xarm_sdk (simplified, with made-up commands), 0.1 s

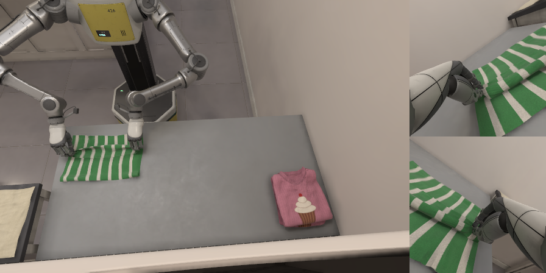R 729 -189 827, 25 5 -97, 97 1 26, 0, tips 18 48 131, 23 63 135, 6 61 135, -11 57 132. L 719 119 827, 26 -5 -96, -97 -1 -26, 0, tips 19 -52 131, 24 -63 137, 5 -57 135, -11 -53 132. Base. Camera 1191 397 1844, -44 6 -89, 7 100 3
right.set_servo_cartesian([728.7, -189.4, 827.4, 165.2, -2.7, 91.2])
right.set_gripper_position(0)
right.move_thumb(18.4, 48.2, 131.5)
right.move_index(23.5, 63.1, 134.9)
right.move_middle(6.3, 61.3, 134.8)
right.move_ring(-11.1, 57.0, 131.5)
left.set_servo_cartesian([719.0, 118.6, 827.3, -164.9, -3.0, -90.2])
left.set_gripper_position(0)
left.move_thumb(19.0, -51.8, 131.2)
left.move_index(24.4, -62.9, 136.9)
left.move_middle(4.8, -57.2, 134.7)
left.move_ring(-11.2, -52.8, 131.7)
base.move(0.0, 0.0, 0.0)

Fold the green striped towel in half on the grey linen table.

right.set_servo_cartesian([733.8, -189.3, 838.2, 165.1, -2.7, 91.2])
right.move_thumb(21.3, 73.5, 118.5)
right.move_index(21.7, 44.3, 126.8)
right.move_middle(6.1, 51.8, 130.3)
right.move_ring(-11.1, 56.9, 131.5)
left.set_servo_cartesian([724.3, 118.8, 838.3, -164.9, -3.0, -90.2])
left.move_thumb(21.0, -75.5, 118.3)
left.move_index(21.2, -38.5, 126.3)
left.move_middle(5.4, -48.9, 130.6)
left.move_ring(-11.2, -53.4, 131.7)
